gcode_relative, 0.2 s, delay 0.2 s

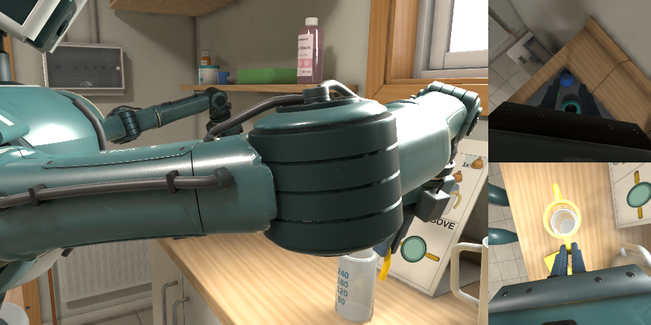R 549 -104 1018, -9 33 -94, 96 29 1, 9. L 479 707 1024, 32 35 -88, 74 -67 1, 36. Base. Camera 230 -571 1244, 22 96 -19, 97 -22 0

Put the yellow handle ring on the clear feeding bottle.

T1 G91 G1 X-0.1 Y0.1 Z-0.7 A0.0 B0.0 C0.0 S0.4
